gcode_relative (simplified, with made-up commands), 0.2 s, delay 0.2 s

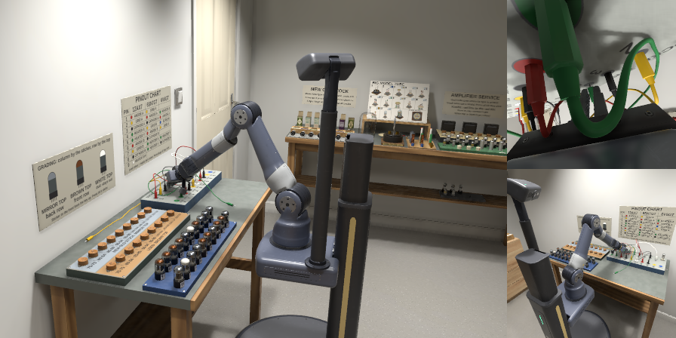R 641 -200 68, 64 -50 -59, 64 77 4, 10. Base. Camera -168 1675 767, 21 -93 -29, -97 -23 3

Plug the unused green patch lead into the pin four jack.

G91 G1 X0.4 Y0.2 Z-0.3 A0.0 B0.0 C0.0 S25.8
